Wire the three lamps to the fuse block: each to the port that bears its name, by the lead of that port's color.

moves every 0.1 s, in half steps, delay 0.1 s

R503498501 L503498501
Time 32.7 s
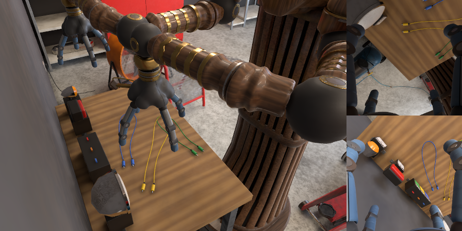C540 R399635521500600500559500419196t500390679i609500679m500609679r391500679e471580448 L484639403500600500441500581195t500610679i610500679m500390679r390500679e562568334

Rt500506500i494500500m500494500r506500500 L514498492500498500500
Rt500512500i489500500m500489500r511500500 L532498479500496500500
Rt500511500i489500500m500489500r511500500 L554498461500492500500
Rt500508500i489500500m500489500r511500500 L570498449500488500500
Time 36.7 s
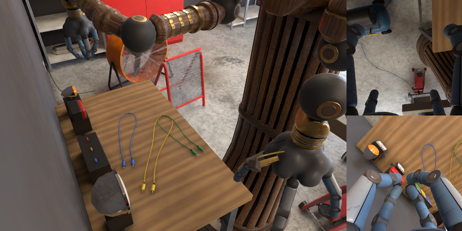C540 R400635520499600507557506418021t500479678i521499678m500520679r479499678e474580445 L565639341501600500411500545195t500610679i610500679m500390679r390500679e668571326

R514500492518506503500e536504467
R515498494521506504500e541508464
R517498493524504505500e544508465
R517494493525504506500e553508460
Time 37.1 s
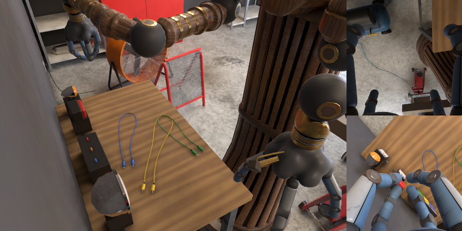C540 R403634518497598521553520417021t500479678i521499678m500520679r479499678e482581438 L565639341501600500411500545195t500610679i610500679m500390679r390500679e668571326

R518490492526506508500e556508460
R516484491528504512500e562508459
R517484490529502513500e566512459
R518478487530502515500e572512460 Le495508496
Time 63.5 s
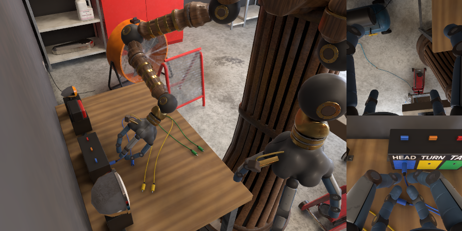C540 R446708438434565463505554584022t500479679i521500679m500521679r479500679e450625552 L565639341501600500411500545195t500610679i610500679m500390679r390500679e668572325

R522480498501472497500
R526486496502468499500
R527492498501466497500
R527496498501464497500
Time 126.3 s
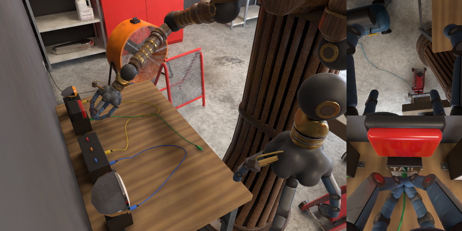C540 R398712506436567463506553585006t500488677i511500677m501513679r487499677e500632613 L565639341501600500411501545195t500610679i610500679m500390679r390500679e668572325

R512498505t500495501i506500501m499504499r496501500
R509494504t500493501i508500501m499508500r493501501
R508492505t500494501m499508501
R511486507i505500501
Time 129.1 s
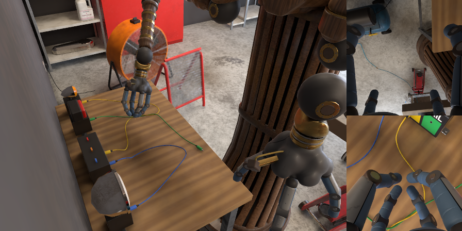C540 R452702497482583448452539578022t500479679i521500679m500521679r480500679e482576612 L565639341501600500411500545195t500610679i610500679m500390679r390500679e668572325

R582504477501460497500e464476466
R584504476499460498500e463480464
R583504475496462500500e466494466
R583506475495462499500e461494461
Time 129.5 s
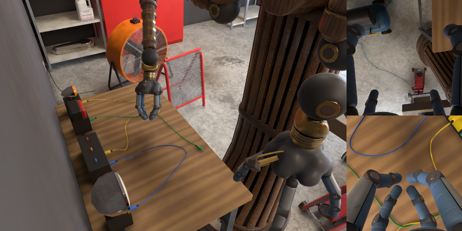C540 R470703492498584445431538562022t500479679i521500679m500521679r480500679e476573606 L565639341501600500411500545195t500610679i610500679m500390679r390500679e668572325

R581508476494462497500
R575508477491466496500
R565508480491470496500e461502458
R557508483494472497500e475520473
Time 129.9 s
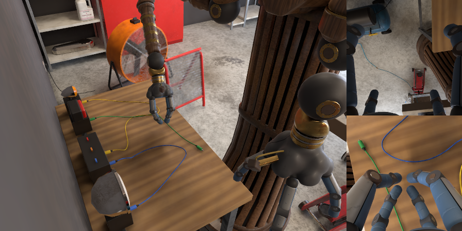C540 R488705487514581443418541539022t500479679i521500679m500521679r480500679e469573599 L565639341501600500411501545195t500610679i610500679m500390679r390500679e668572325

R555508484494474497500e484532484
R555508484491476496500e489536493
R554510485490476494500e488540488
R556516481490474494500e486552488
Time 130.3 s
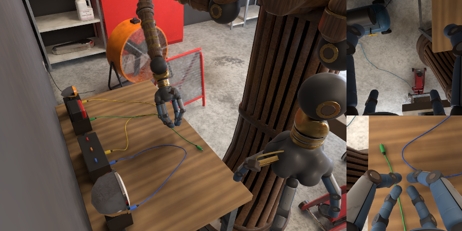C540 R500707483527577442413545520022t500479679i521500679m500521679r480500679e466580597 L565639341501600500411500545195t500610679i610500679m500390679r390500679e668572325

R565522476490472494500e491570489
R560524476491476493500e509586507
R546526480492482495500e521588516
R526520489496490498500e515558510
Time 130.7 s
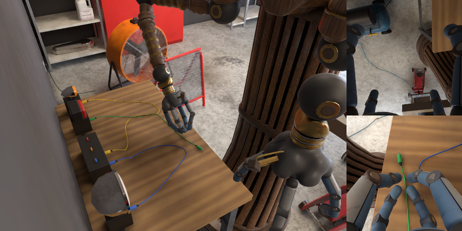C540 R513711478541571443413550500022t500479679i521500679m500521679r480500679e466595597 L565639341501600500411500545195t500610679i610500679m500390679r390500679e668572325

hold
hold
hold
hold
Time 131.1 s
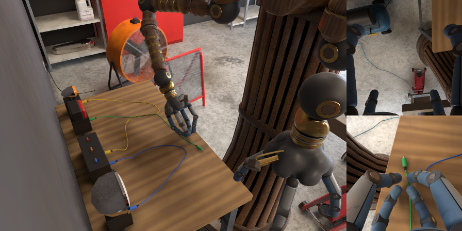C540 R517714477544570444414551495022t500479679i521500679m500521679r480500679e468602598 L565639341501600500411500545195t500610679i610500679m500390679r390500679e668572325

hold
R519506477499494498500e504544495
R534514455499488498500e493570472
R539518444500486500500e473564446
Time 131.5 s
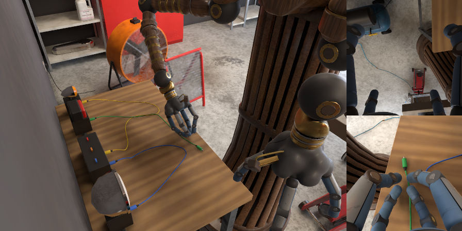C540 R518714475546569444414551493022t500479679i521500679m500521679r480500679e469605598 L565639341501600500411500545195t500610679i610500679m500390679r390500679e668572325

R536518446500486500500e467552436
R523518468500490500500
R509520492
R502514503
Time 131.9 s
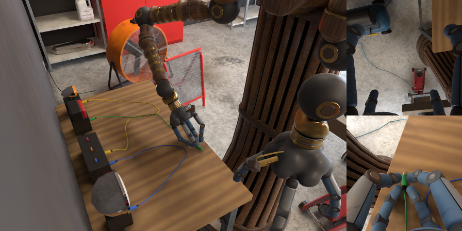C540 R525719464551569449416552485022t500479679i521500679m500521679r480500679e464617587 L565639341501600500411500545195t500610679i610500679m500390679r390500679e668572325

R502510503t500503500i497500500m500497500r503500500
R499510503t500505500i495500500m500495500r505500500
R498512501t500505500m500495500
R499508503t500502499i497500499m500498499r502500499
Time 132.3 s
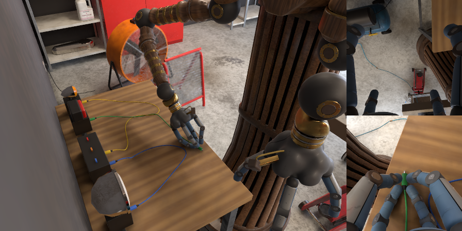C540 R525721465551569449416551485017t500482679i519500679m500518679r482500679e464619586 L565639342501600500411500545195t500610679i610500679m500390679r390500679e668572325

R501504502t500505497i493500496m499495497r506501497
R503500501t500505497i492500496m498494497r506502497
R503494501r506502497
R501488502
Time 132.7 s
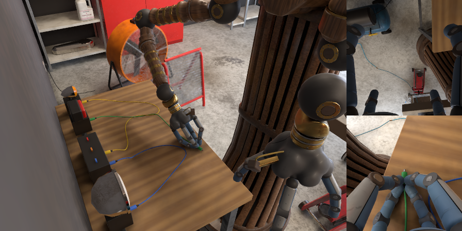C540 R525723465551569449415551485007t500487677i513500676m502513677r487498677e464619586 L565639341501600500411500545195t500610679i610500679m500390679r390500679e668572325

R501486502
R501482502
R501476502
R501472502
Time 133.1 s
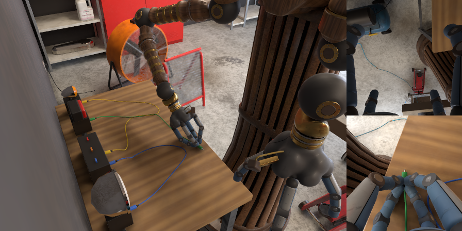C540 R525720465551569449415551485007t500487677i512500676m501513677r487498677e463617586 L565639341501600500411500545195t500610679i610500679m500390679r390500679e668572325

R503472501
R503482501
hold
hold
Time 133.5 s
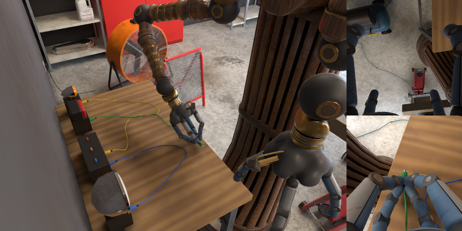C540 R525715465551569449415551485007t500487677i512500676m501513677r487498677e463614587 L565639341501600500411500545195t500610679i610500679m500390679r390500679e668572325

hold
hold
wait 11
R500492488496502498500
R495488475491504493500e511522507
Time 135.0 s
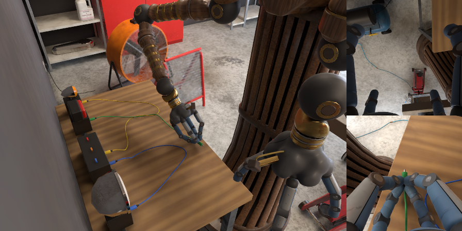C540 R525715465551569449416551485007t500487677i512500676m501513677r487498677e463614587 L565639341501600500411500545195t500610679i610500679m500390679r390500679e668572325

R470488481487512489500e546540543
R442490497485520486500e581552575
R424492510483526487500e597552582
R422496513482532490500e601548573
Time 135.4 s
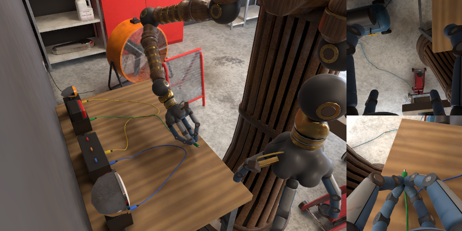C540 R518712461551561439418556488007t500487677i512500676m501513677r487498677e472621596 L565639341501600500411500545195t500610679i610500679m500390679r390500679e668572325

R422498513487536494500e594540561
R426498513491538496500e581530547
R431498513494538497500
R434498514496538498500
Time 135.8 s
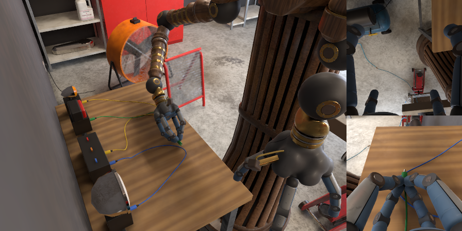C540 R501711463537551422421561503007t500487677i512500676m501513677r487498677e492629610 L565639342501600500411500545195t500610679i610500679m500390679r390500679e668572325

R436498514497538499500
R438498513498538501500
R443500513501538502500
R446500511503538501500
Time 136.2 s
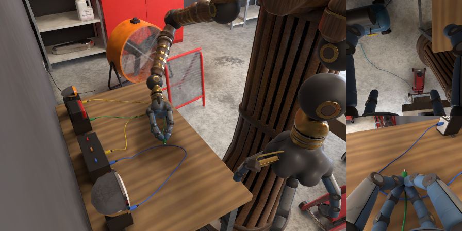C540 R485711465514549414425562523007t500487677i512500676m501513677r487498677e500629615 L565639341501600500411500545195t500610679i610500679m500390679r390500679e668572325

R451498508503536501500e378388458
R453496507503534501500e373390442
R451496508505534501500e422436455
R451500511507536500500e464476475
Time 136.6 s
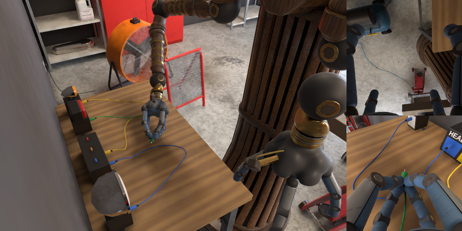C540 R473710467491551414434562543007t500487677i512500676m501513677r487498677e481610609 L565639341501600500411501545195t500610679i610500679m500390679r390500679e668572325

R453498511508536498500e475490478
R454498509508536498500e468492470
R452500505508538498500e457488463
R451500503510538497500e456492456
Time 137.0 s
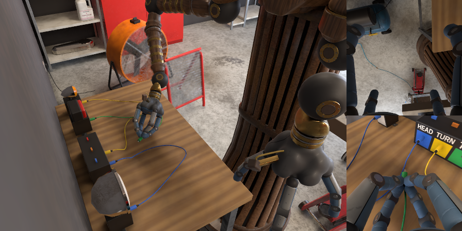C540 R461710469469556423450559563007t500487677i512500676m501513677r487498677e475606604 L565639342501600500411500545195t500610679i610500679m500390679r390500679e668572325

R448500503510538497500e458496457
R450500502509538495500
R452498501509536495500
R451498499508536493500
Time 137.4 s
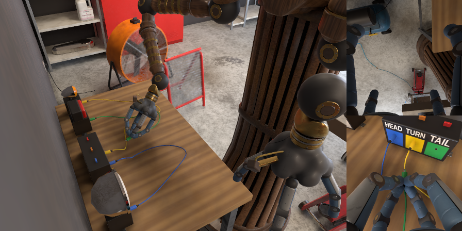C540 R448711470452562438472556578007t500487677i512500676m501513677r487498677e467605596 L565639341501600500411501545195t500610679i610500679m500390679r390500679e668572325

R447498496506536494500
R443500494506534494500
R446502490506530494500e471510454
R452502486504522495500e478510462
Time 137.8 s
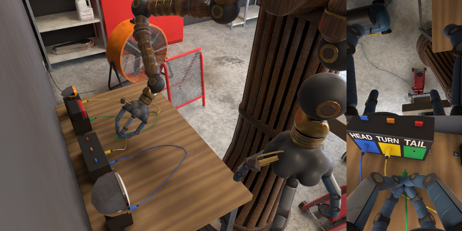C540 R436712471441567455496553585007t500487677i512500676m501513677r487498677e460605586 L565639341501600500411500545195t500610679i610500679m500390679r390500679e668572325

R468500489501512497500
R485498495
hold
hold
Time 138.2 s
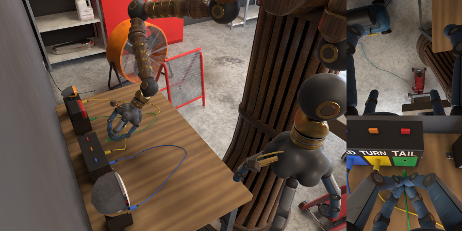C540 R428712469438570463507551586007t500487677i512500676m501513677r487498677e457606581 L565639341501600500411500545195t500610679i610500679m500390679r390500679e668572325

hold
hold
hold
R499500503
hold
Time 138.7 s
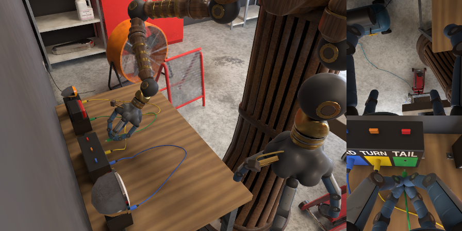C540 R428712468438569463506551586007t500487677i512500676m501513677r487498677e457606581 L565639341501600500411500545195t500610679i610500679m500390679r390500679e668572325

hold
hold
hold
R501498502
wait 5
R490498494501502502500
R478498487501504502500
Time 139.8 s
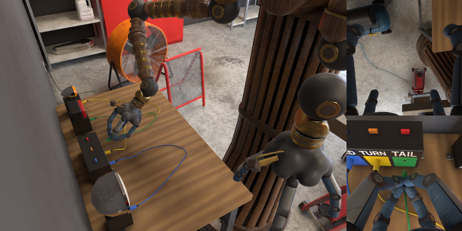C540 R428712469438569463506551585007t500487677i512500676m501513677r487498677e457606581 L565639341501600500411500545195t500610679i610500679m500390679r390500679e668572325

R480498486
R485498490
R490498494
R494498497
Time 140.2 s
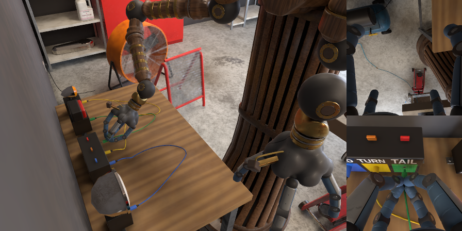C540 R424712466437569464507551586007t500487677i512500676m501513677r487498677e455606577 L565639341501600500411500545195t500610679i610500679m500390679r390500679e668572325

R495498499
R493498500
hold
hold
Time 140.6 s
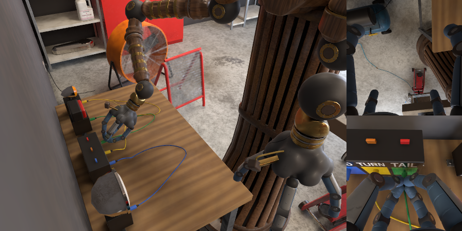C540 R422712465437569464507551586007t500487677i512500676m501513677r487499677e454605577 L565639341501600500411500545195t500610679i610500679m500390679r390500679e668572325

R497500499
hold
hold
R498498501i498500499m499496498r504501498
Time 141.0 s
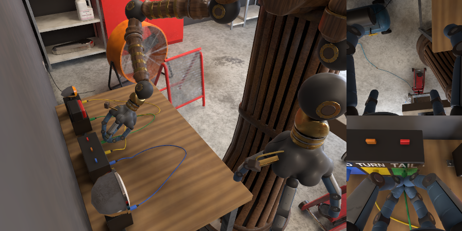C540 R422712465437569464508551586007t500487677i512500676m501513677r487499677e454605576 L565639341501600500411500545195t500610679i610500679m500390679r390500679e668572325

hold
hold
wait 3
R495496499
R492494498
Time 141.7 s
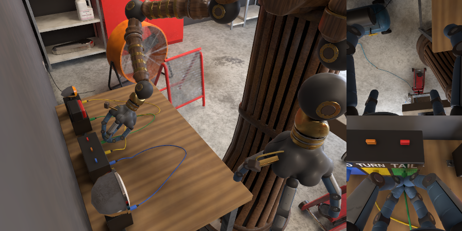C540 R422712465437569464507551586007t500487677i512500676m501514677r487499677e454605576 L565639341501600500411500545195t500610679i610500679m500390679r390500679e668572325

R486494496
R484496496
R483496494
R482496492i497500498m500493496r507500496
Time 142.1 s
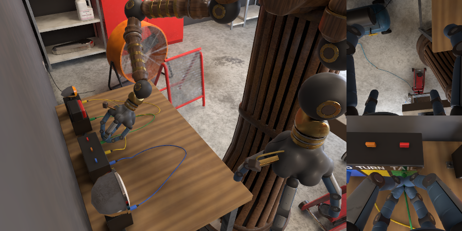C540 R421711465438570464508551586008t500488677i512500676m500515678r485500678e454604576 L565639341501600500411500545195t500610679i610500679m500390679r390500679e668572325

R478498490r508499496
R476498491m500492496
R480498493t500501500i498499499m500493497r508499497
R485498497
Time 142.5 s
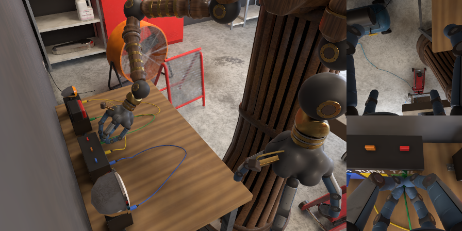C540 R419711464438570464508551586008t500488676i511501676m500516678r483502679e453603574 L565639341501600500411500545195t500610679i610500679m500390679r390500679e668572325

R497502502t500499501i501499501m499496498r507497498
R509506507m498496498
R512506509
R515504510e508516509
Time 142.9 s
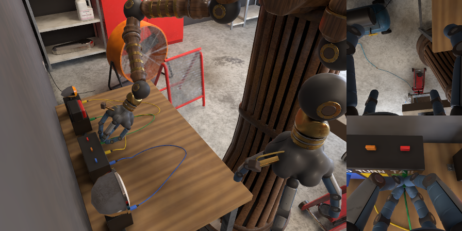C540 R419712464438570464508551586008t500487677i512500677m503515678r484501679e453604574 L565639341501600500411500545195t500610679i610500679m500390679r390500679e668572325

R514500508t500498500i502500500m498500499r501501498e506512506
R511498507t500495501i505500501m499504501r496501500e503506501
R508496505t500493501i508500502m499507502r493501501e500500500
R508492505e499496498
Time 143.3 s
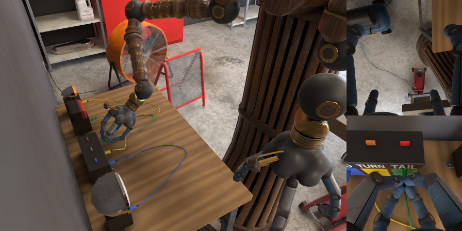C540 R422712465437569464507551586010t500485678i514500677m500515677r486500677e454605576 L565639341501600500411500545195t500610679i610500679m500390679r390500679e668572325

R511486507m500504501e501494502
R518482510e504494507
R528484516e507496512
R533490517e508500514
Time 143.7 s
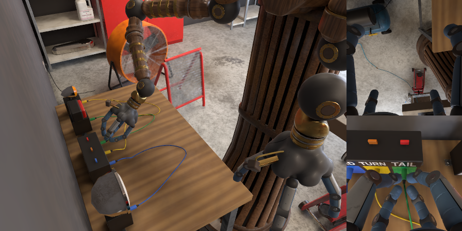C540 R424710466437569464507551586021t500480679i521500679m500521679r480500679e455604578 L565639341501600500411500545195t500610679i610500679m500390679r390500679e668572325

R522494513
R508498505
hold
hold
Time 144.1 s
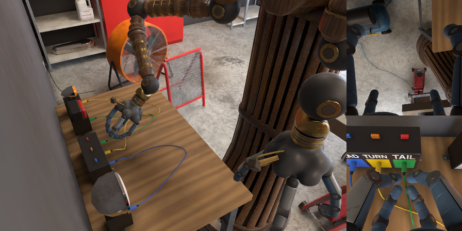C540 R428708469437569464507551586022t500480679i521500679m500521679r480500679e456604581 L565639341501600500411500545195t500610679i610500679m500390679r390500679e668572325

R505476501t500497500i503500500m500503500r497500500
R510450506t500491500i508500500m500508500r491500500
R518428510t500486500i514500500m500514500r486500500
R525416515t500484500i517500500m500517500r483500500e504436514
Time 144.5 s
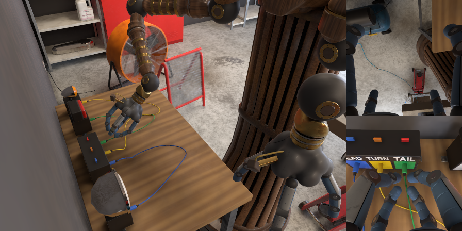C540 R429703469437569464507551586028t500476679i523500679m500523679r477500678e456600581 L565639341501600500411500545195t500610679i610500679m500390679r390500679e668572325

R531410517t500484500i517500500m500517500r483500500e508434518
R534416519e510436517 Le496502498
R529432518e511446510
R522452513e509462507
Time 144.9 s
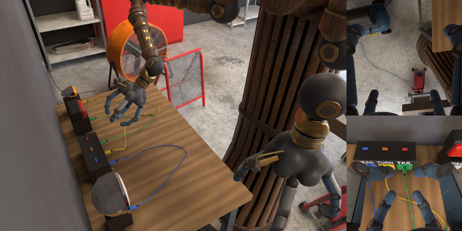C540 R435685473437569464507551586066t500457679i542500679m500542679r458500678e458585586 L565639341501600500411500545195t500610679i610500679m500390679r390500679e668572325

R511474507e504482500
R504490502e500494500
Re499504498
hold
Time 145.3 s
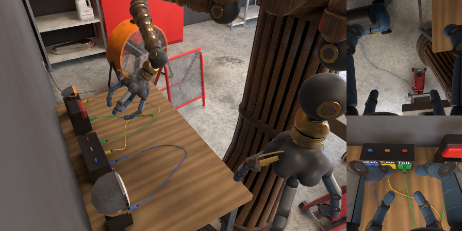C540 R438678474437569464507551586070t500455679i544500679m500544679r456500678e459579588 L565639341501600500411500545195t500610679i610500679m500390679r390500679e668572325

hold
hold
hold
hold
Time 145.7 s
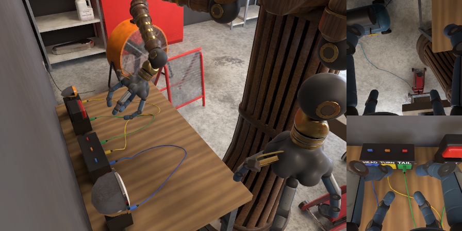C540 R438678474437569464507551586070t500455679i544500679m500544679r455500678e459580588 L565639341501600500411500545195t500610679i610500679m500390679r390500679e668572325

hold
hold
hold
hold
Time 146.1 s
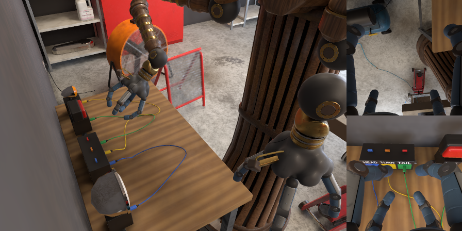C540 R438678474437569464507551586070t500455679i544500679m500544679r455500678e459580588 L565639341501600500411500545195t500610679i610500679m500390679r390500679e668572325

hold
hold
hold
hold
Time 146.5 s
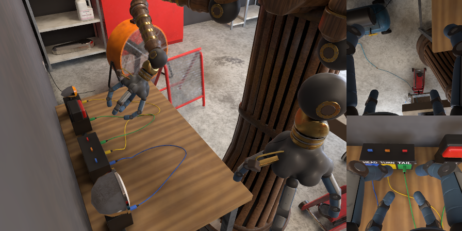C540 R438678474437569464507551586070t500455679i544500679m500544679r455500678e459580588 L565639341501600500411500545195t500610679i610500679m500390679r390500679e668572325

done
